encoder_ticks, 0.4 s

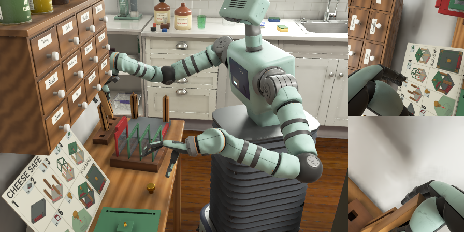R joints 66 28 -16 75 57 -116 80, 677 -221 923, -4 1 -100, 94 -33 -4, 42, tips 13 12 104, 18 66 105, 3 66 106. L joints 9 61 4 122 48 -40 6, 543 351 939, 69 16 -71, -64 58 -50, 81, tips 13 10 103, 18 -89 104, 3 -90 105. Torso joints 192. Base. Camera 712 1263 1583, -22 -86 -45, -97 24 0
2800,2369,1865,2906,2692,723,2953,42,13,12,104,18,66,105,3,66,106,2153,2744,2093,3433,2598,1588,2120,81,13,10,103,18,-89,104,3,-90,105,192,0,0,2048

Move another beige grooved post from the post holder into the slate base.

2817,2362,1872,2868,2703,714,2955,41,13,12,104,18,66,105,3,66,106,2152,2745,2093,3434,2598,1588,2120,81,13,10,103,18,-89,104,3,-89,105,192,0,0,2048
